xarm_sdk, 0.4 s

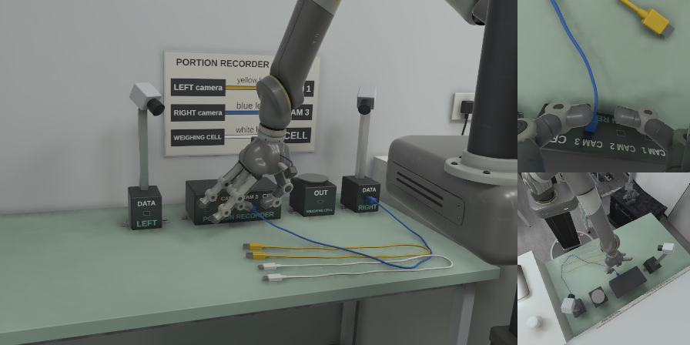R 587 276 857, 21 11 -97, -36 93 3, 24, tips 0 -25 158, 30 119 162, 0 22 160, -30 123 159. Camera -496 476 1225, 95 -18 -25, -17 -98 4
arm.set_servo_cartesian([587.3, 275.7, 856.9, 178.2, 13.4, -159.3])
arm.set_gripper_position(133)
arm.move_thumb(0.0, -24.9, 157.9)
arm.move_index(30.3, 118.5, 162.4)
arm.move_middle(0.0, 22.2, 160.3)
arm.move_ring(-30.3, 122.8, 158.8)

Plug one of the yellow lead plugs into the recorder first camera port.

arm.set_servo_cartesian([546.3, 275.6, 873.7, 177.5, 14.7, -134.9])
arm.set_gripper_position(124)
arm.move_thumb(0.0, -24.1, 157.9)
arm.move_index(30.3, 124.3, 156.5)
arm.move_middle(0.0, 21.9, 160.1)
arm.move_ring(-30.3, 125.0, 157.2)
